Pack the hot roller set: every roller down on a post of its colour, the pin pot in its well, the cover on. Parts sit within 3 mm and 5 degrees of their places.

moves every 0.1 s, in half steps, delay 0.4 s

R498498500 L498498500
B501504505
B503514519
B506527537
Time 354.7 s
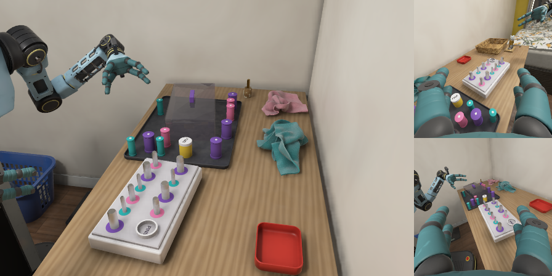C532 R411590368549526583583516446112t519434631i519566631m481566631r481434631e321616338 L436604498540524411408511462112t519566631i519434631m481434631r481566631e352630526

B508539553
B510546563
B510549566
B509546562
B508538552
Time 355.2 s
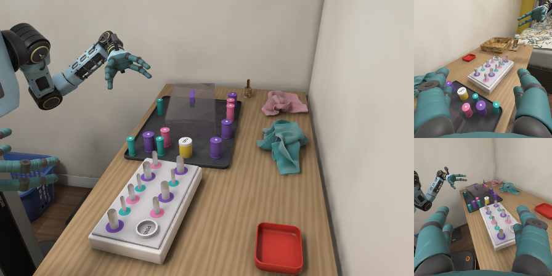C532 R425590383541526588587517454112t519434631i519566631m481566631r481434631e338616346 L437604515548524416412511453112t519566631i519434631m481434631r481566631e352630536

L491496495 B506526537
R493500491 B503513518
hold
hold
hold
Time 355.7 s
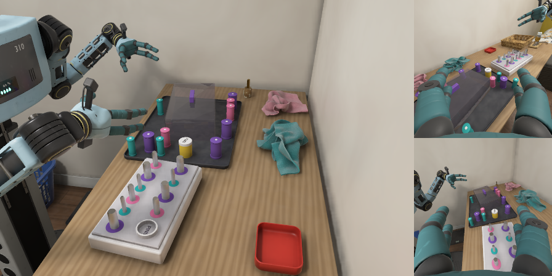C532 R451590424522527594595517473112t519434631i519566631m481566631r481434631e373616368 L436604556564523427424510436112t519566631i519434631m481434631r481566631e348630556

hold
hold
hold
hold
hold
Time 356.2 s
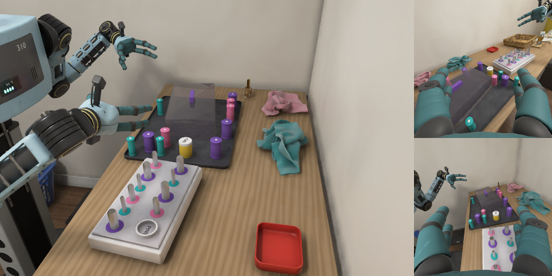C532 R451590424522526594595517473112t519434631i519566631m481566631r481434631e374616369 L436604556565524427424511436112t519566631i519434631m481434631r481566631e348630557

R495500491500502500500 L505506479t500490500i500510500m500510500r500490500
R494500483500506500500 L515516458t500488500i500512500m500512500r500488500
R492498467500510500500 L529528428t500489500i500511500m500511500r500489500
R487498449500516500500 L542538404502500502500t500489500i500511500m500511500r500489500
R481498432500520500500 L561542391514500512500t500489500i500511500m500511500r500489500
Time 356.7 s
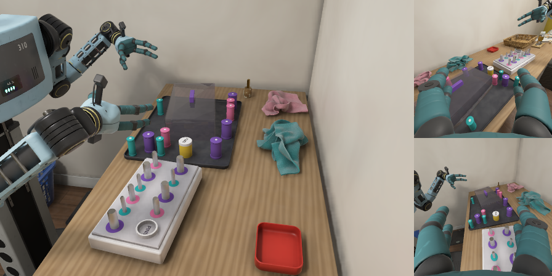C532 R451590424522526594595517473112t519434631i519566631m481566631r481434631e374616369 L436604555565524427424511436112t519564631i519436631m481436631r481564631e348630557

R474500421500524500500 L575542390525498525500t500489500i500511500m500511500r500489500
R469500413500528500500 L577536393537498536500t500489500i500511500m500511500r500489500
R462500408500530500500 L569532396542496543500t500489500i500511500m500511500r500489500
R458498405500534500500 L557530396544496545500t500489500i500511500m500511500r500489500
R451500401500534500500 L545528393544496545500t500489500i500511500m500511500r500489500e656444599
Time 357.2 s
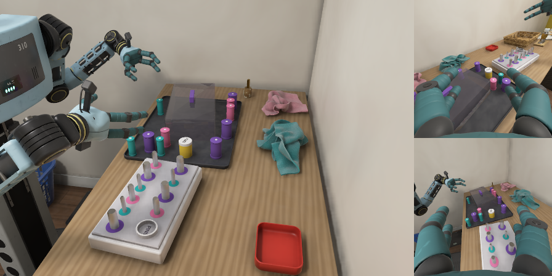C532 R449590413533526591591517462112t519434631i519566631m481566631r481434631e365616364 L447612536563532429423509436075t519545631i519454631m481454631r481546631e350633553

R447500404500534500500 L529530392546496545500t500495500i500510500m500510500r500490500e677432578
R444500408500534500500e416512507 L517534393546494545500t500496500i500505500m500505500r500495500e691422546
R441500417500534500500 L509544396546494545500t500497499i500503499m500503499r500497499e692432500
R442500423500532500500 L507554398544494543500t500491498i500510497m500510497r500490497e675462447
R443500433500530500500 L510566404534496532500t500499500i500502500m500502500r500498500
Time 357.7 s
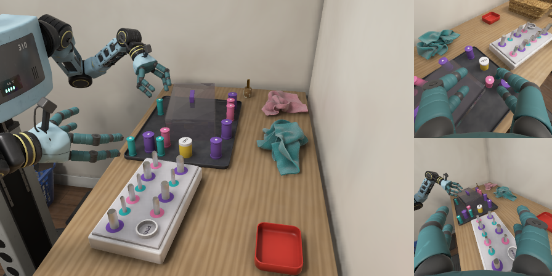C532 R440590393554526580579517441112t519434631i519566631m481566631r481434631e346616360 L459620513547569445422504438044t519529632i519469632m481469632r481531632e377624574

R448500442500526500500 L513574410523498521500
R454500453500522500500 L512574432t500504501i500497501m500497501r500503501
R461498465500518500500 L507566459504500503500
R473498479500512500500 L504550481
R485498490500508500500 L499534496
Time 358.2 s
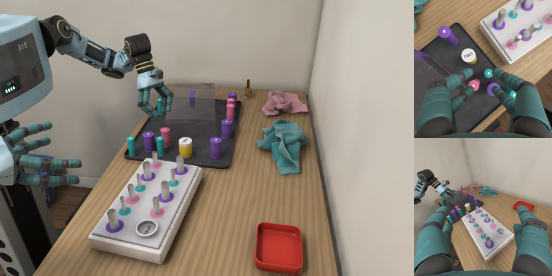C532 R429590376571526565563517424112t519434631i519566631m481566631r481434631e332620364 L461633492526592469424500435034t519525631i519475631m481475631r481525631e409617566

L500520500
R498500498 L498512502
hold
hold
R496498502
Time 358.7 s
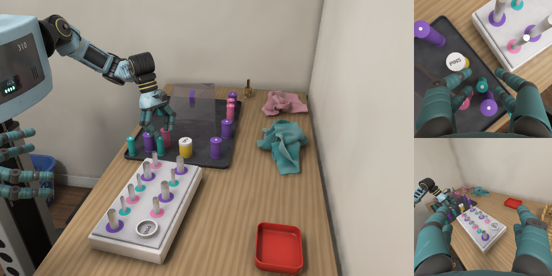C532 R424590371577526558556517419112t519434631i519566631m481566631r481434631e327622367 L462643486524593471424500435038t519527631i519473631m481473631r481527631e410620562

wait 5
R496498502
hold
hold
R498498502
hold
hold
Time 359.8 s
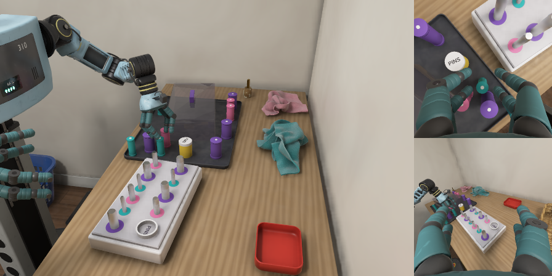C532 R424590370577526558556517419112t519434631i519566631m481566631r481434631e327622367 L462644486524593471424500435038t519527631i519473631m481473631r481527631e410620562

L499512504
L499524504500498500500
L499534504
L499534504t500499500i500501500m500501500r500499500e486510500
L498526502t500494498i500508498m500508498r500492498
L498518502t500497500i500503500m500503500r500497500
Lt500493499i500510498m500510498r500490498
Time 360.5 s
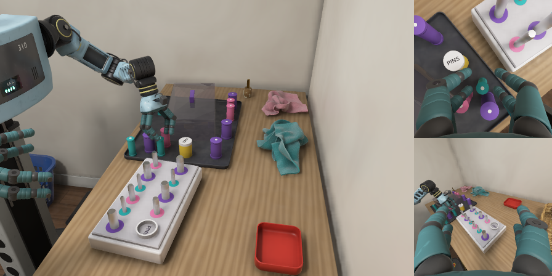C532 R424590371577526558556517419112t519434631i519566631m481566631r481434631e327622367 L462647487525593472424500435038t519527631i519473631m481473631r481527631e408621563

Lt500501501i500499501m500499501r500501501
hold
Lt500497501i500502501m500498501r500502501
Lt500492498i500511497m500511497r500489497
Lt500482493i500526489m500526489r500474489
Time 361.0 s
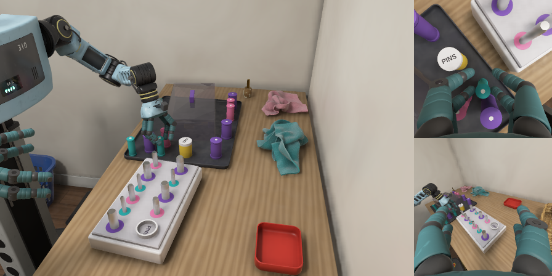C532 R424590371577526558556517419112t519434631i519566631m481566631r481434631e327622367 L462651487525593472424500435026t519522631i519479630m481479630r481521631e407622563

Lt500496499i500505499m500506499r500494499
Lt500492497i500511495m500517493r500483493
Lt500508504i500488505m500501501r500499501
hold
hold
Lm500503500
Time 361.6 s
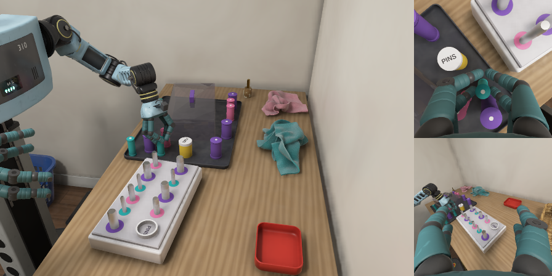C532 R424590371577526558556517419112t519434631i519566631m481566631r481434631e327622367 L462651487525593472424500435002t519511628i519493627m481481630r481519630e407622563

L500490500r500497500
L500470498m500504500
L504444487r500496500
L510424466500498500500m500504499
L518416439500494500500m500504499r500495499
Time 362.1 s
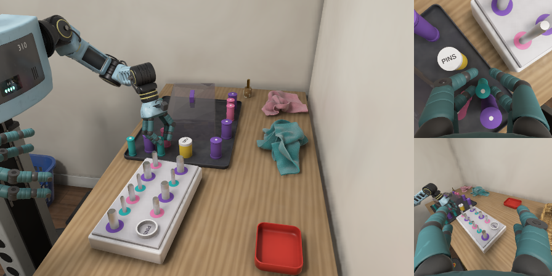C532 R424590371577526558556517419112t519434631i519566631m481566631r481434631e327622367 L462651487525593472424500435018t519518631i519483630m481480632r481520632e407622563

L527418410500488500500e585472409
L534426387500484500500m500505498r500495498e594454399
L540436374500480500500r500494498e591438392
L542446368500478500500e578434383
L543452365500478498500m500506498r500494498e563430379
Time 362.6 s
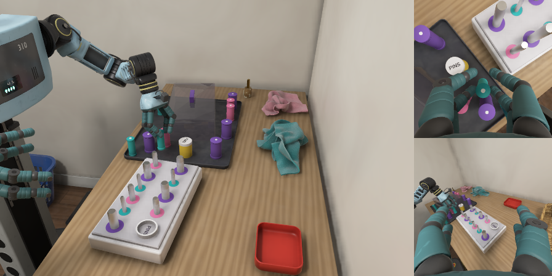C532 R424590371577526558556517419112t519434631i519566631m481566631r481434631e327622367 L465638480525593472425500433019t519518631i519483631m481481632r481520632e417619553

L540460372498478498500e548428383
L537466382498482498500
L532480401498486498500r500494498
L524494422498490498500m500507497r500493497
L516506450
